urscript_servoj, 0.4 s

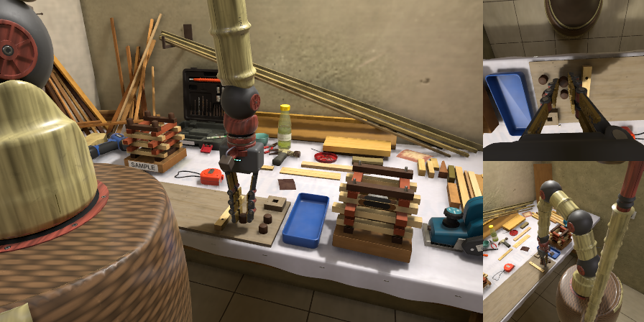R joints 34 26 40 104 0 10 -16, 393 -245 52, 0 0 -100, 31 95 0, 20. Torso joints 414. Base. Camera -325 -288 503, 92 6 -40, 5 -100 -3
servoj([0.5960, 0.4553, 0.6918, 1.8139, -0.0026, 0.1806, -0.2797])
rq_move(217)
set_torso([0.414])
set_base([0.000, 0.000, 0.0000])

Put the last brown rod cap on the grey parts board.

servoj([0.5969, 0.4972, 0.7095, 1.7852, 0.0089, 0.1432, -0.2920])
rq_move(255)
set_base([0.000, 0.000, 0.0001])
